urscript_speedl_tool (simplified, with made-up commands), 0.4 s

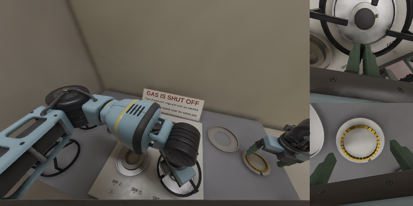R 477 490 168, 0 100 0, 90 0 -44, 101. L 60 436 107, 0 100 -1, 47 0 -88, 7. Base. Head 0 44. Camera 553, 0 69 72, 100 0 0

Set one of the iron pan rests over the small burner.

right: speedl(in_tool([0.000, 0.000, 0.001, 0.00, 0.00, 0.00]), a=5)
right: rq_move(21)
left: speedl(in_tool([-0.003, 0.000, 0.020, 0.01, 0.01, 0.01]), a=5)
left: rq_move(255)
set_base([0.000, 0.000, 0.000])
set_head([0.00, 0.00])
